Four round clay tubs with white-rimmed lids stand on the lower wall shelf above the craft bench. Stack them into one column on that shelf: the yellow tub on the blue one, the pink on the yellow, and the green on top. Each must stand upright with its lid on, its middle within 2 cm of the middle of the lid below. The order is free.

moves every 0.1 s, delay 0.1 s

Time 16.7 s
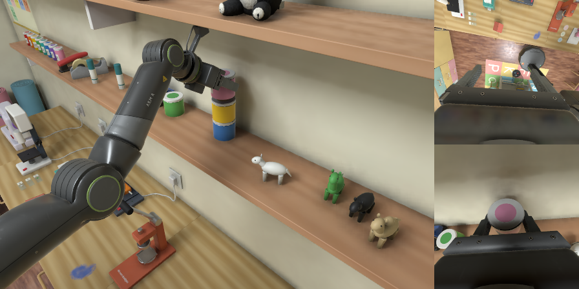C536 R503584427559555560571500430063e443589336 L289572448500600500577500436110e260530381

R500503497
R499501496500500500530
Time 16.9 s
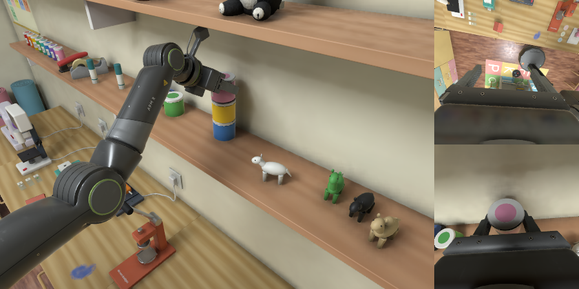C536 R503585427559555560571500430063e443589336 L289572448500600500577500436110e260530381

hold
hold
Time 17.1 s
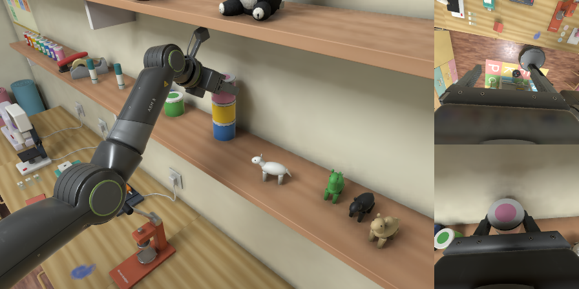C536 R503585427559555560571500430063e443590336 L289572448500600500577500436110e260530381

hold
hold
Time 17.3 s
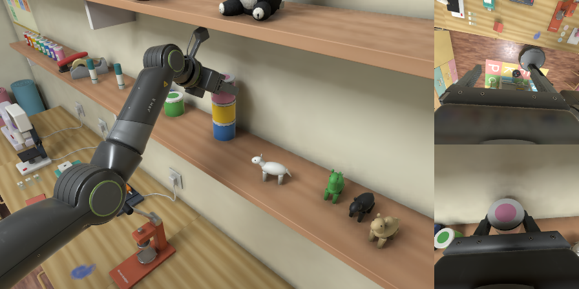C536 R503585427559555560571500430064e443590336 L289572448500600500577500436110e260530381

R500500497
hold
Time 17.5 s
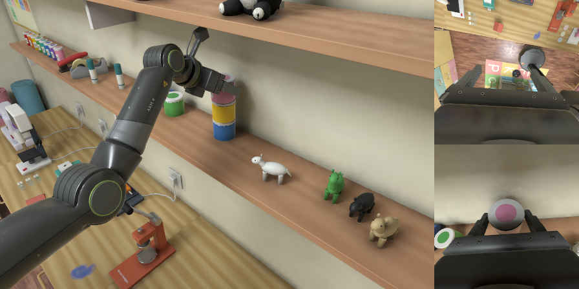C536 R503585427559555560571499430092e443590336 L289572448500600500577500436110e260530381

hold
hold
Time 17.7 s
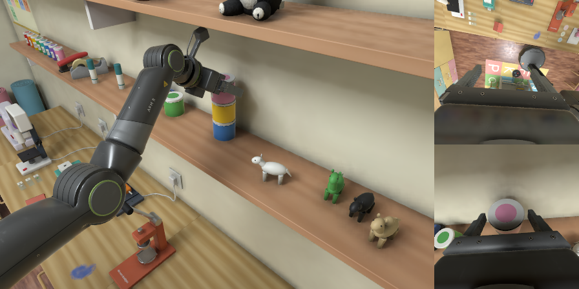C536 R503585427559555560571500430093e443590336 L289572448500600500577500436110e260530381

hold
R495500492
R489501487
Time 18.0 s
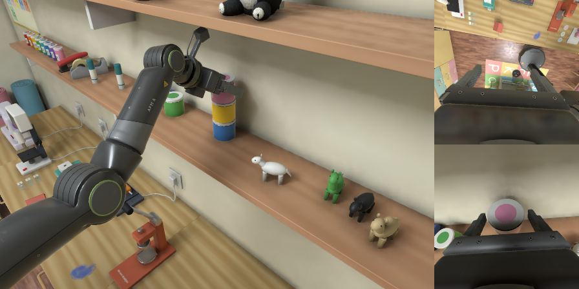C536 R503585427559555560571500430093e443591335 L289572448500600500577500436110e260530381

R481504482
R473505479501500500500
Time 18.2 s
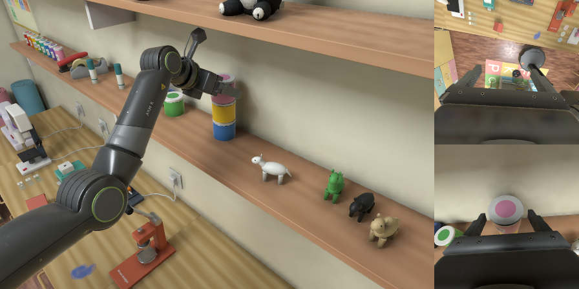C536 R500585424559555560571499430093e443598335 L289572448500600500577500436110e260530381

R464509482503497499500
R458513489505495497492
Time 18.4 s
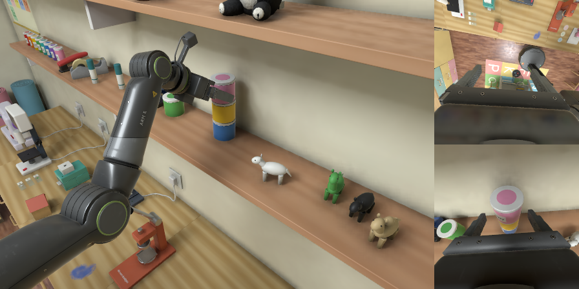C536 R491587419558553562573500431093e441608334 L289572448500600500577500436110e260530381

R456517502506494496500
R457519514506493495500
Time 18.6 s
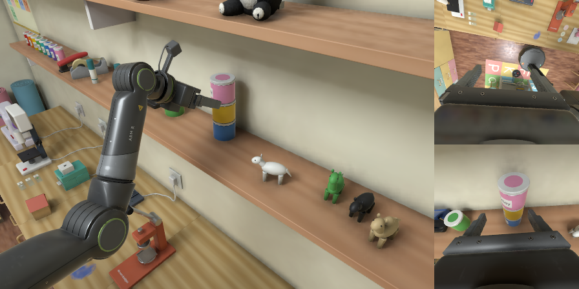C536 R484590419557549565575501434093e436618334 L289572448500600500577500436110e260530381

R460519522506493495500
R463519526507493495500
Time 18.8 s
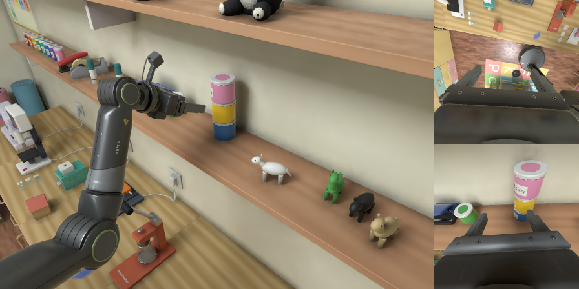C536 R475594423555544571578501438085e428624335 L289572448500600500577500436110e260530381

R465518529507492495500
R467518530507492495500
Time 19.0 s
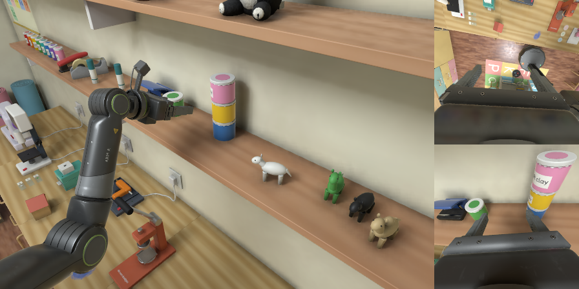C536 R465600432552537577583501444085e421628336 L289572448500600500577500436110e260530381

R470516528507493496500
R473515524506494496500
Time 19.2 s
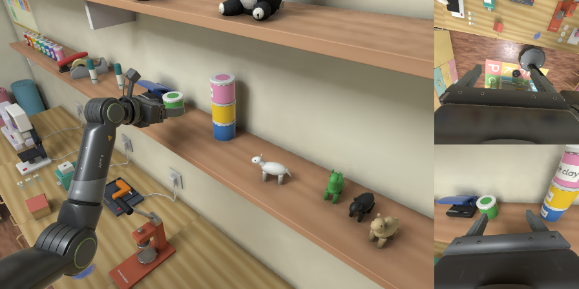C536 R458604439549531581586501448085e416630337 L289572448500600500577500436110e260530381

R480510517505495497500
R487506510503497498500
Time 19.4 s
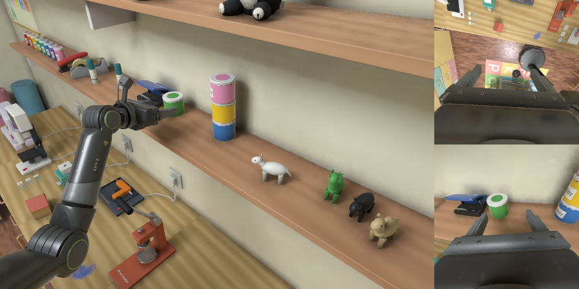C536 R454606443547528584587500451085e412632337 L289572448500600500577500436110e260530381

R494503503
hold
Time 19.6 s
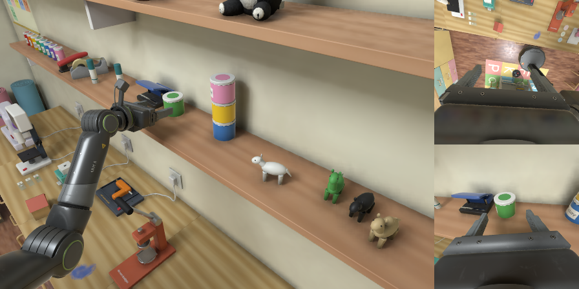C536 R452607445546526585588500452085e411632337 L289572448500600500577500436110e260530381

hold
hold
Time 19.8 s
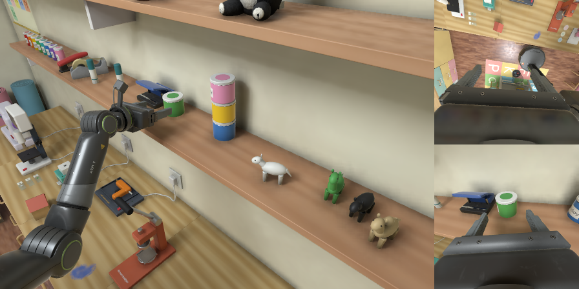C536 R452607445546526585588500452085e411632337 L289572448500600500577500436110e260530381

hold
hold
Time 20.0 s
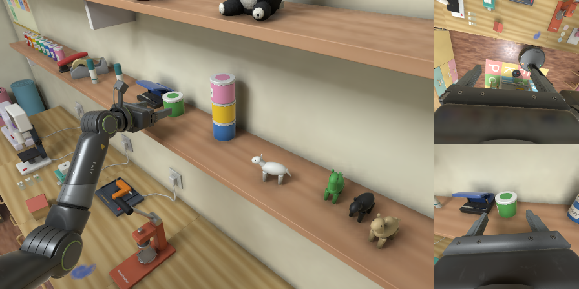C536 R452607445546526585588500452085e411632337 L289572448500600500577500436110e260530381

R500498498
R501498498
hold
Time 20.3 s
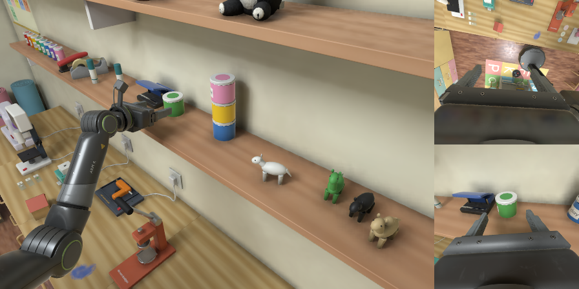C536 R452607445546526585588500452085e411632338 L289572448500600500577500436110e260530381

hold
R500499498
hold
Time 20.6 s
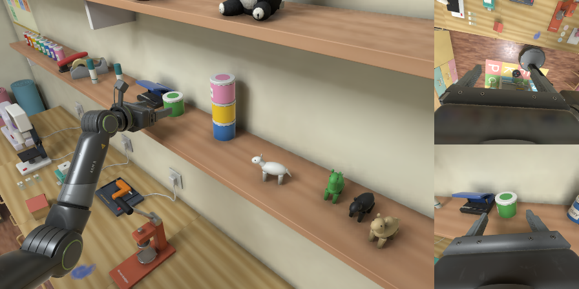C536 R452607445546526585588500452085e411632338 L289572448500600500577500436110e260530381

R502500501501500500500
R505502506
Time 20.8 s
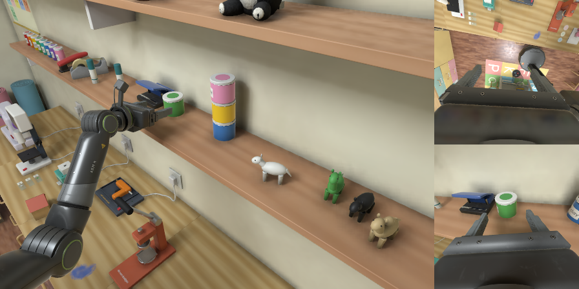C536 R452607445546525585588500452085e411631338 L289572448500600500577500436110e260530381

R509504515501500500500
R514507525501500499500
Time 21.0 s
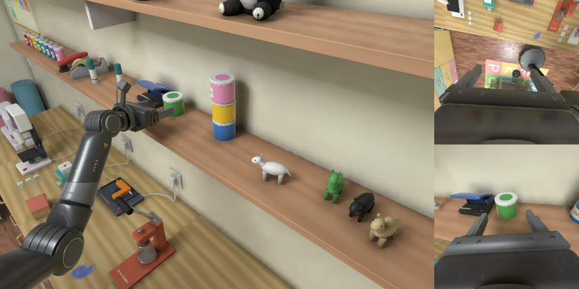C536 R454608449546525585588501452085e413629339 L289572448500600500577500436110e260530381

R516509528502500499500
R514508524
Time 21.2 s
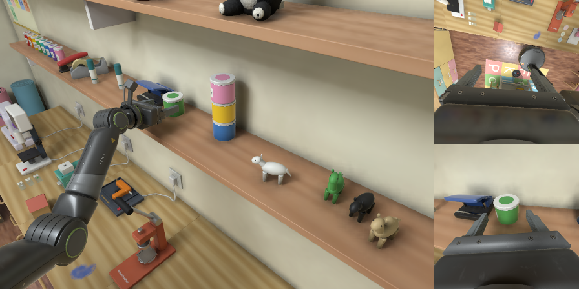C536 R459611457547523585588500452085e416622341 L289572448500600500577500436110e260530381

R510505517
R506502509
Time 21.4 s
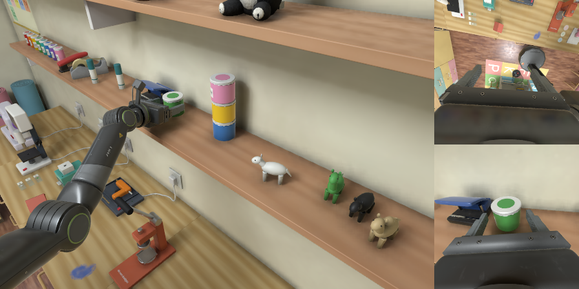C536 R461613461547523585588500452085e418615343 L289572448500600500577500436110e260530381

R504501504
R503501503
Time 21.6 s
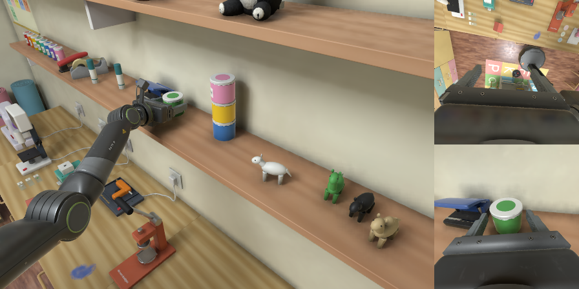C536 R461613463547523585588501452085e418611344 L289572448500600500577500436110e260530381

R502500501
R501500498
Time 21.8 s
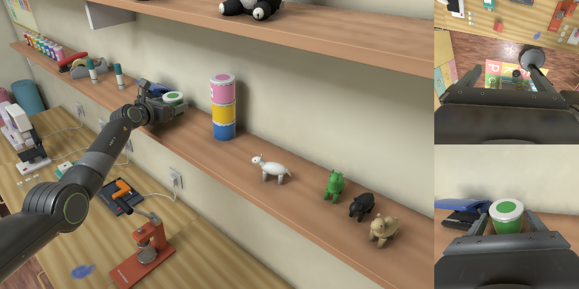C536 R462613464547523585588500452085e418606345 L289572448500600500577500436110e260530381

hold
hold
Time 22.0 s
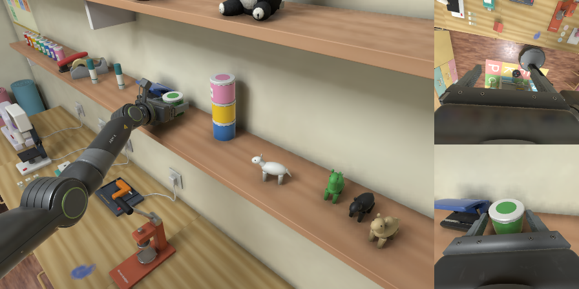C536 R462614465547523585588501452085e418605346 L289572448500600500577500436110e260530381

R499498494500500500477
hold
hold
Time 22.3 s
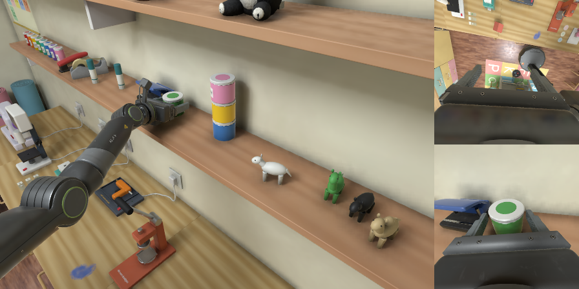C536 R462614465547523585588500452085e418605346 L289572448500600500577500436110e260530381

hold
hold
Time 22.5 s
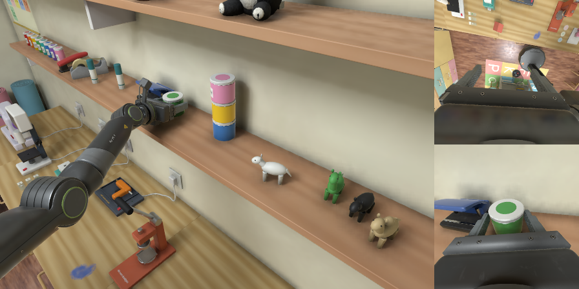C536 R462613464547523585588500452065e418605346 L289572448500600500577500436110e260530381

hold
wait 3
R501493492500501500500
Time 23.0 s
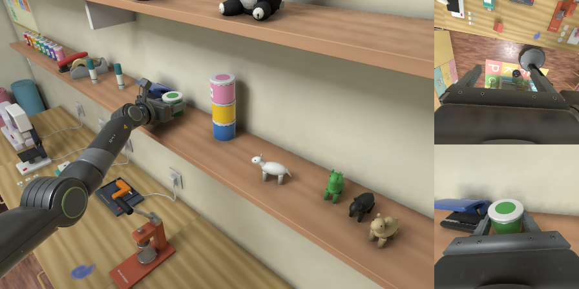C536 R462614464547523585588500452064e418605346 L289572448500600500577500436110e260530381

R502487489
R505477485
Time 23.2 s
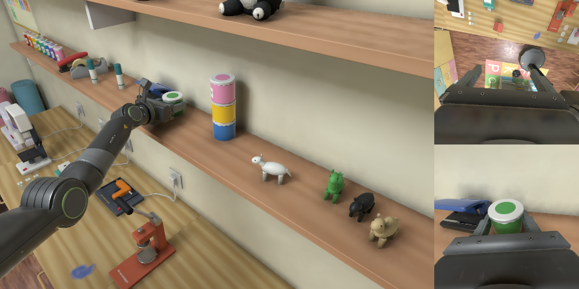C536 R463611463547524585587500451064e419607345 L289572448500600500577500436110e260530381

R508468482
R512459480500503500500
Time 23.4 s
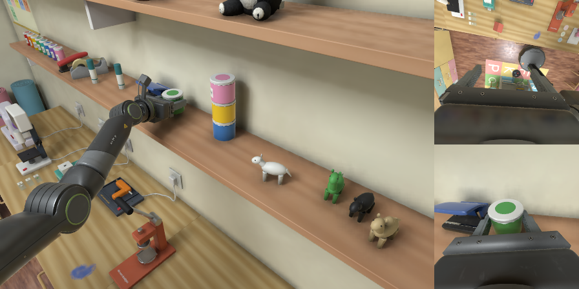C536 R464607461547524585587500451064e420610344 L289572448500600500577500436110e260530381

R515454479500505500500
R517451479501505499500
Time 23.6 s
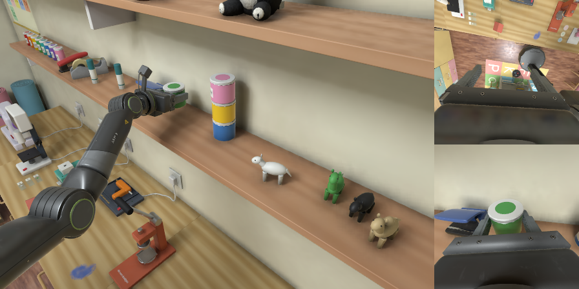C536 R467598457550524583586500449064e423608343 L289572448500600500577500436110e260530381

R519453479501506499500
R521454478500507500500
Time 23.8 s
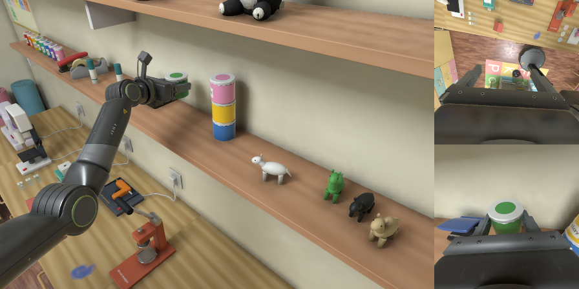C536 R471588453553523582584500446064e425605343 L289572448500600500577500436110e260530381

R524456476500507500500
R527459473500506500500
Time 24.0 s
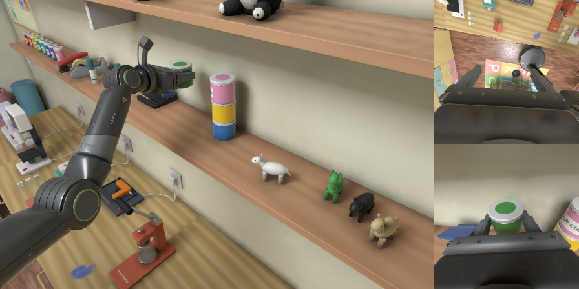C536 R477576448558524578580500440064e428599343 L289572448500600500577500436110e260530381

R530464470501506500500
R533471467501506500500
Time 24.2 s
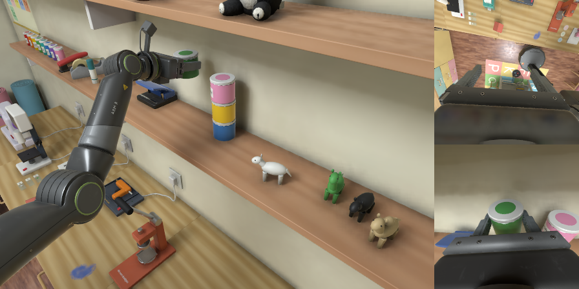C536 R482570443561524576578500438064e432596341 L289572448500600500577500436110e260530381

R536481465500506500500
R535490467500506500500
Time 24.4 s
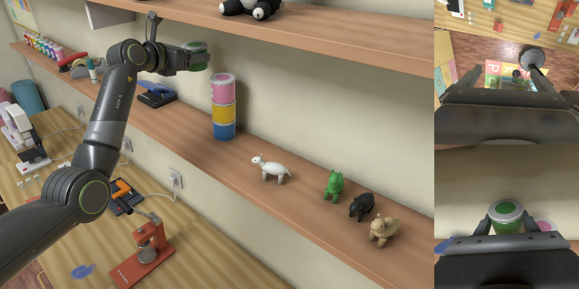C536 R491564435565524572574500433064e437595339 L289572448500600500577500436110e260530381

R531499472500505500500
R523502479
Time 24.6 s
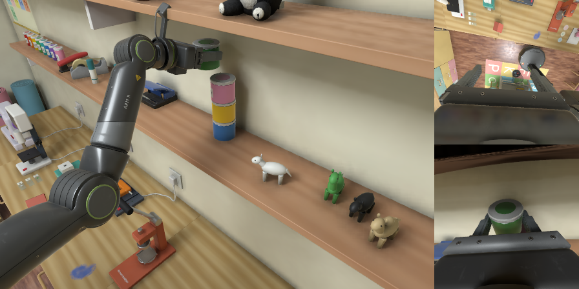C536 R497563430567524570572500431064e441596336 L289572448500600500577500436110e260530381

R515501486
R506501492
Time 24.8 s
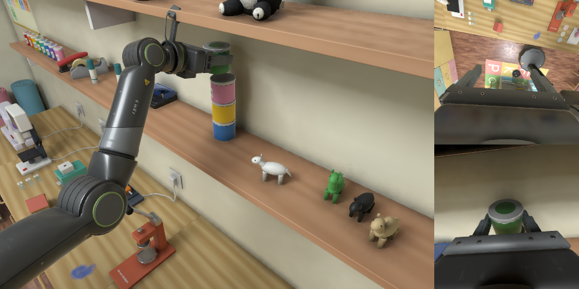C536 R501564426568524569572500430064e443597335 L289572448500600500577500436110e260530381

hold
R499498497
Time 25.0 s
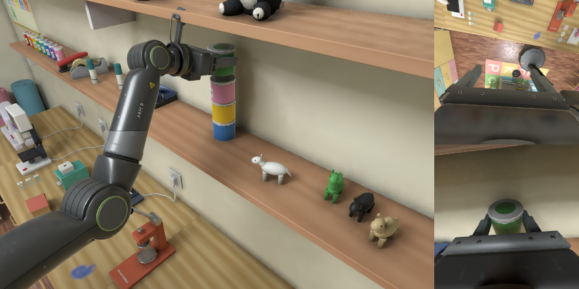C536 R502564425568524569572500430064e444598334 L289572448500600500577500436110e260530381

hold
hold
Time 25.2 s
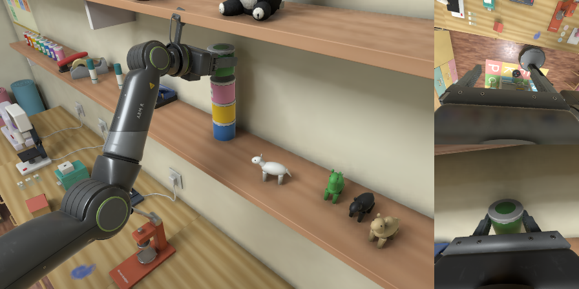C536 R502564426568524569572500430064e444598334 L289572448500600500577500436110e260530381

hold
hold
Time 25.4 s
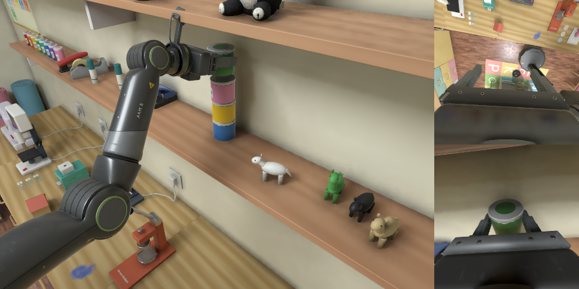C536 R502564426568524569571500430064e444598334 L289572448500600500577500436110e260530381

R500499497
hold
R500499497
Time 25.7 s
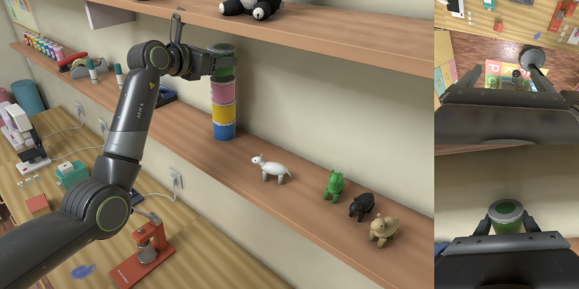C536 R502564425568524569571500430064e444598334 L289572448500600500577500436110e260530381

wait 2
R501505500
R503510502
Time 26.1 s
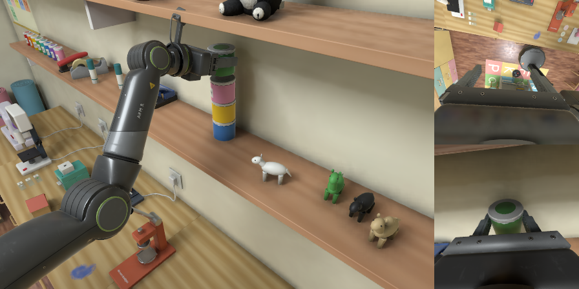C536 R503564426568524569571500430064e444598334 L289572448500600500577500436110e260530381

R502510501
R501507498501500500530
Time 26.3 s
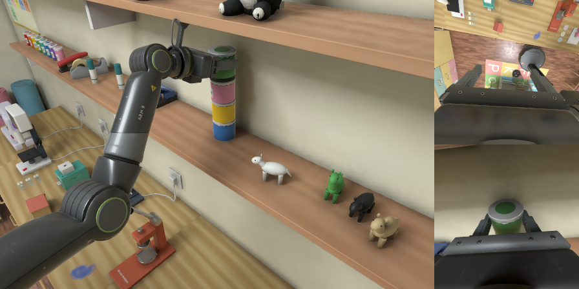C536 R503567427568524569571500430064e443599334 L289572448500600500577500436110e260530381

R500504497
hold
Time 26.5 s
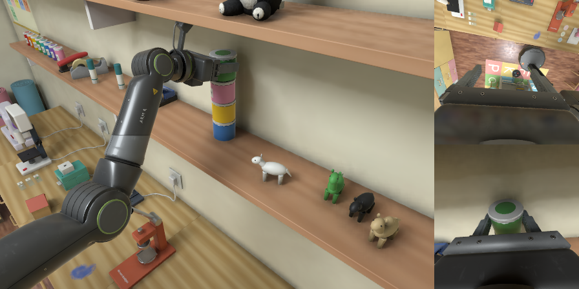C536 R503569427568523570572500430064e443600334 L289572448500600500577500436110e260530381

hold
hold
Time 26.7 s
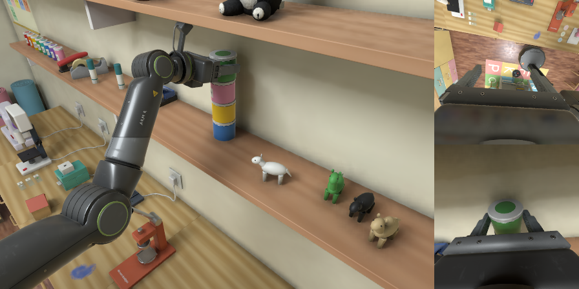C536 R503569427568523570571501430086e443600334 L289572448500600500577500436110e260530381

R500499498
hold
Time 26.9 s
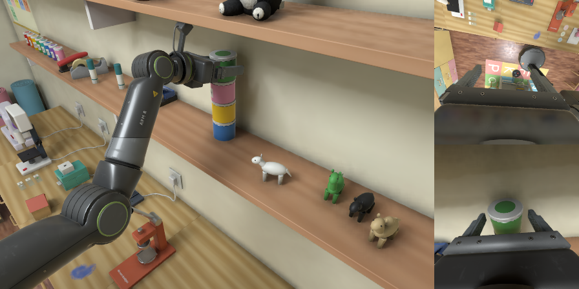C536 R503569427568523570571500430094e443600334 L289572448500600500577500436110e260530381

hold
hold
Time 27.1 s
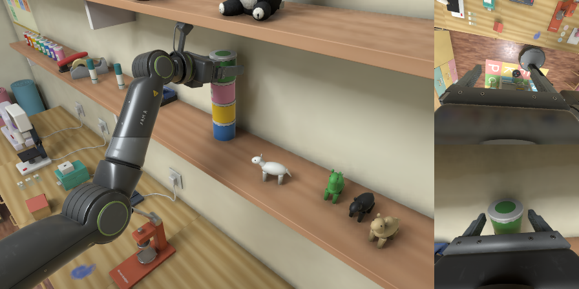C536 R503569427568523570572500430094e443600334 L289572448500600500577500436110e260530381

hold
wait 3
R495499494
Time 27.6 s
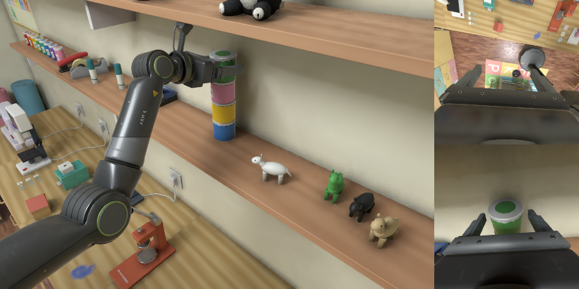C536 R503569427568523570572500430094e443600334 L289572448500600500577500436110e260530381

R490499488
R485500481
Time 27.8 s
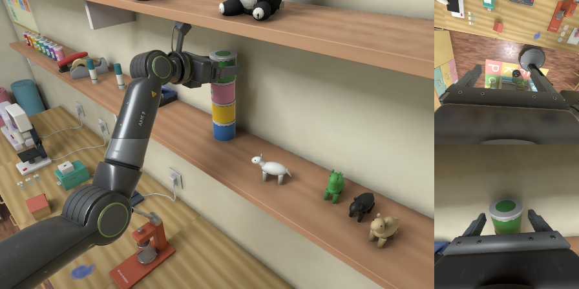C536 R501569425568523570571500430094e443603334 L289572448500600500577500436110e260530381

R480501476
R474501471
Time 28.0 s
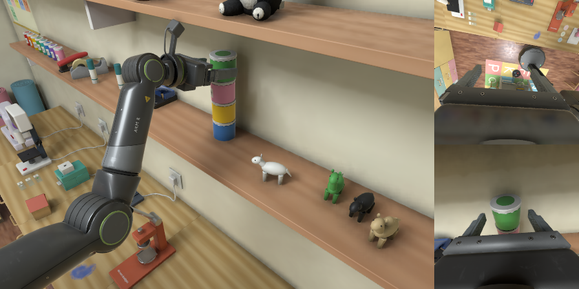C536 R497569420568523570572500430094e443608333 L289572448500600500577500436110e260530381

R470501467
R471501468
